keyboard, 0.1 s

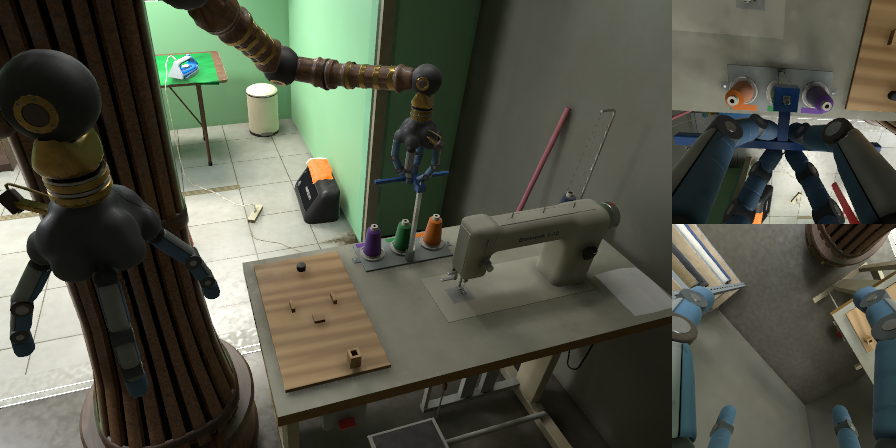R -253 457 418, 0 100 0, 90 0 45, 195, tips 0 -110 179, 109 0 179, 0 109 179, -109 0 179. L 243 726 1223, -2 100 -5, -40 -6 -91, 16, tips 0 18 179, 22 0 178, -2 -18 177, -19 -3 177. Base. Camera 1010, 2 60 80, 100 -3 0

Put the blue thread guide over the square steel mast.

L> r4 z3 thumb 0 1 0 index 2 0 0 middle 0 -2 0 ring -2 0 0
